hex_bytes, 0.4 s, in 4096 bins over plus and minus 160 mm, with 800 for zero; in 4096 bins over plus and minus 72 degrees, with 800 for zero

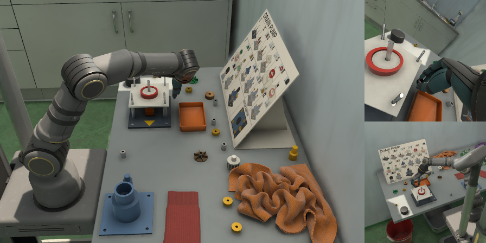R -32 746 1061, -19 98 2, 11 0 99, 11, tips 13 27 104, 18 51 105, 3 52 105. Base. Camera 809, -1 63 77, 100 1 0

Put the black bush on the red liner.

80880479F800800800FFF800800800800800800800800800800800800
